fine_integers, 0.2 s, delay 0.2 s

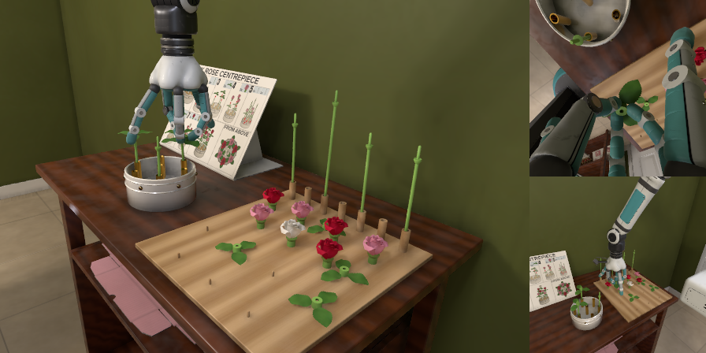R 516 193 203, -1 -1 -100, 6 -100 1, 13, tips 0 -6 145, 96 -31 143, 12 15 146, -12 14 146, -90 -29 145. Base. Camera 135 -471 418, 63 69 -37, 75 -66 3
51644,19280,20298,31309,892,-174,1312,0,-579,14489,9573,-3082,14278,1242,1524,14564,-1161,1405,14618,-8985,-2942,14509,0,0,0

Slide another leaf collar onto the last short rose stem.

51596,26828,21690,30808,-5918,-254,0,0,-95,14196,10069,-3276,13927,762,1052,14278,-663,948,14318,-8987,-2953,14504,-2,-1,-2
